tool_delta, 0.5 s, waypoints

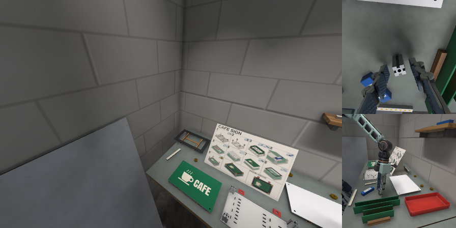R 721 672 51, -5 98 -19, 97 0 -24, 45. Base. Head 37 29. Camera 721, 0 49 87, 100 0 0

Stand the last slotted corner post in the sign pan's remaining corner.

R500500500500500500455 B500500500
